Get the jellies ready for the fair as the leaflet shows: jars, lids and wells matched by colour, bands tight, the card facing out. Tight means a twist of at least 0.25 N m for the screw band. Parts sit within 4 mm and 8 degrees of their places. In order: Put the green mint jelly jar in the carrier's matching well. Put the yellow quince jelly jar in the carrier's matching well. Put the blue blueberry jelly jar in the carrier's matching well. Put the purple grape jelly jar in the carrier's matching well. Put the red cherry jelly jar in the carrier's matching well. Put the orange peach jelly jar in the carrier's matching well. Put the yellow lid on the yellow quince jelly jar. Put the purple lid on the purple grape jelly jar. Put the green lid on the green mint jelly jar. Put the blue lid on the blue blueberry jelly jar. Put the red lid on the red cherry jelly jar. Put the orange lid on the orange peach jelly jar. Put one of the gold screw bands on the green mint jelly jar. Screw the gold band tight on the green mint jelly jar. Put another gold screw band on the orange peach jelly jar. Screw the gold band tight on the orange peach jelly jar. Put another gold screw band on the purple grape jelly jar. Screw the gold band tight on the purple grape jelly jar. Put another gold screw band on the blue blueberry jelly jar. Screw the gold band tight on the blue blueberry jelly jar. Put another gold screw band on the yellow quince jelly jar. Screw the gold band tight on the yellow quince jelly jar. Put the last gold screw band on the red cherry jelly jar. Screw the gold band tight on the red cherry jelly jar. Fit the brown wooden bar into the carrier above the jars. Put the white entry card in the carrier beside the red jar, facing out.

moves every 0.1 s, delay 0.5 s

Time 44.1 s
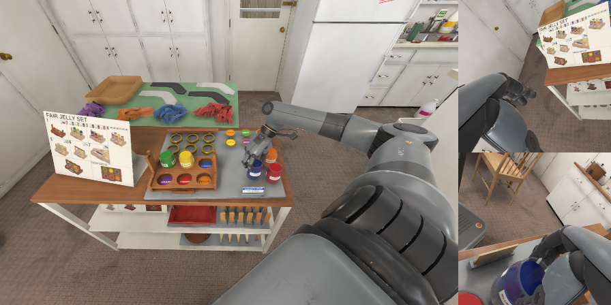C547 R527638368500600500417500445052t516512624i527580625m506580625r487540559e593565315 L362562242500600501558501419096t517513622i529394623m506393625r482393621e395580162 E465546

R471455509500523500500r500501499
R466466511500521500500e504513503
R463475513500521500500e511549513
R457484516500522501500
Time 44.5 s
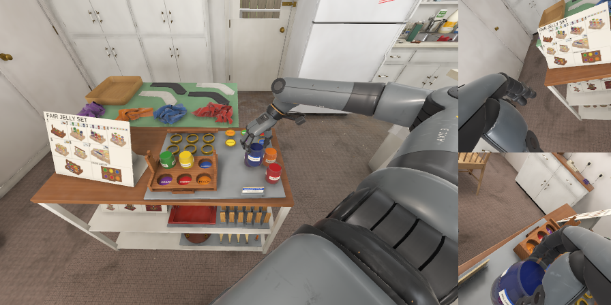C547 R524615369500600500403500475052t517512624i527580625m506580625r487541558e597541311 L361562242500600501558501419096t517513622i529394623m506393625r482393621e394580163 E465546

R451491518500523501500
R444498517501523500500
R443504515501523500500
R449514513501523500500
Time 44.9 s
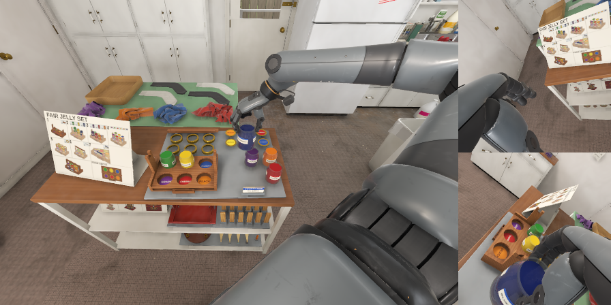C547 R513596373501600500400501509052t517512624i527580625m506580625r486543557e595529309 L362562242500600501558501419096t517513622i529394623m506393625r482393621e395580163 E465546

R455525513502524500500
R466537510502524500500
R477547506501523500500
R487552502501523500500
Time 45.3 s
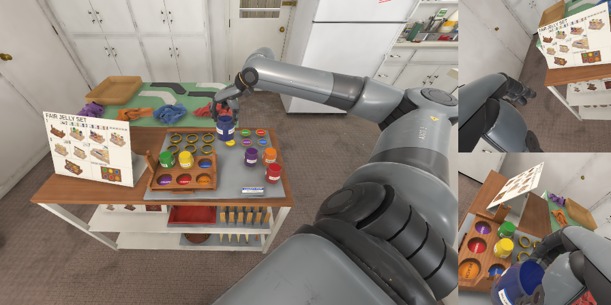C547 R492592379501600499409501542052t517512624i527580625m506580625r486543557e588552321 L361562242499600501558501419096t517513622i529394623m506393625r482393621e394580162 E465546

R494552500502522500500
R499545498501519499500
R500533498501514499500
R500519498501508500500
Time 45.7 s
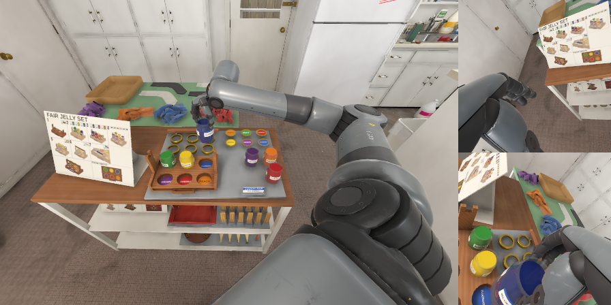C547 R473602385500600499430501571052t518512624i527580625m506580625r486543557e573566330 L362562242500600501558501419096t517513622i529394623m506393625r482393621e395580163 E465546

R500507499500503500500
R501501499
Rt501523496
hold
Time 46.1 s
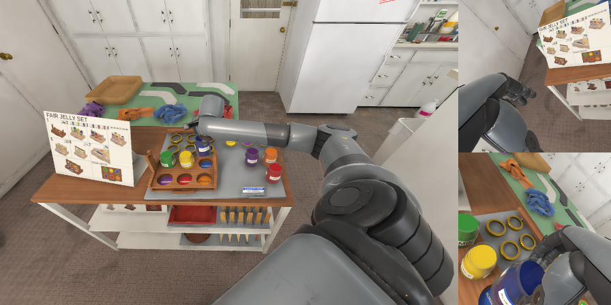C547 R470624386500600499456501590052t518512624i527580625m506580625r486543557e566579329 L362562242500600501558501419096t517513622i529394623m506393625r482393621e395580163 E465546

R500498500
R500501500501500500500
R500509499502500499500
R500518498502500497500
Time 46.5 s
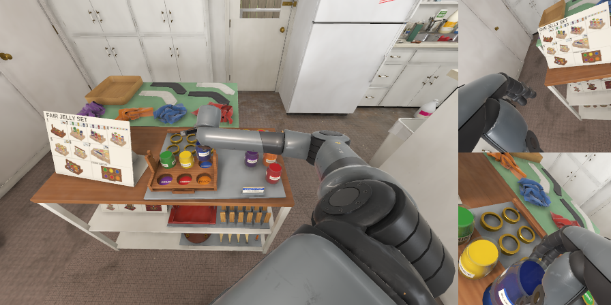C547 R470629386500600499463500593052t518512624i527580625m506580625r486543557e564582329 L362562242500600501558501419096t517513622i529394623m506393625r482393621e395580163 E465546

R499521499502500497500
R499521499
R500519499
R500516499
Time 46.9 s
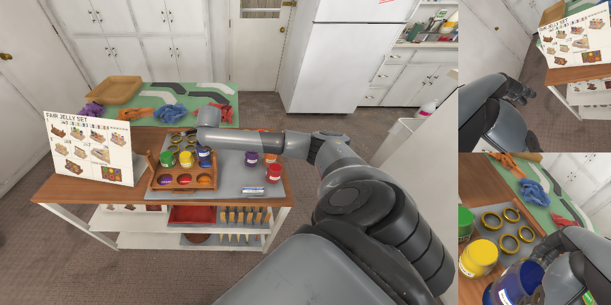C547 R470630386500600500463500593052t517512624i527580625m506580625r486543557e564582329 L362562242500600501558501419096t517513622i529394623m506393625r482393621e395580163 E465546

R501514499e498503499
R501512499e499502499
R500505500501500500500e499501500
hold
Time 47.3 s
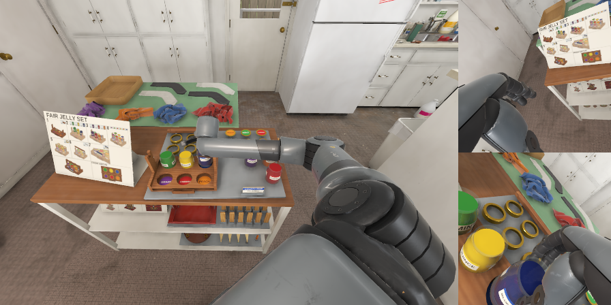C547 R470639386503600503463499593052t517512624i527580625m506580625r486543557e562586327 L362562242500600501558501419096t517513622i529394623m506393625r482393621e395580163 E465546

hold
hold
R500500499t501515498i500493499m500492498
Rt500503500i500498500m500498500
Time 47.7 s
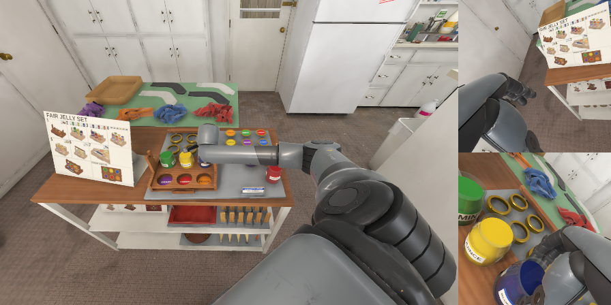C547 R470646386503600503463499593052t517512624i527580625m506580625r486543557e561588326 L362562242500600501558501419096t517513622i529394623m506393625r482393621e395580163 E465546

Rt500499500i500501500m500501500
Rt500499500i500502500m500501500
Rt500499500i500502500m500502500
R500499500t500498500i500502500m500502500
Rt500494500i501506500m500507500r500499502
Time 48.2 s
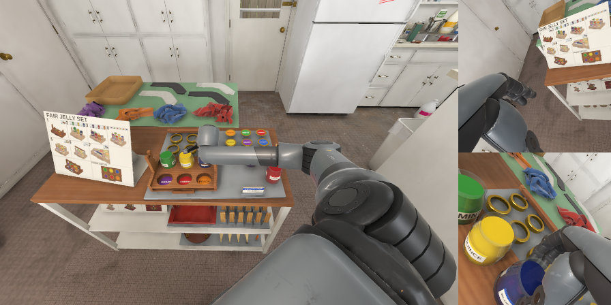C547 R470646386503600503463498593053t517511623i527580625m506580625r486543557e561588326 L362562242500600501558501419096t517513622i529394623m506393625r482393621e395580163 E465546

Rt500490500i501510500m500512500r500499505
Rm500509500r500499505
Rr500499506
Rr500499505
Rt501500500r500499504
hold
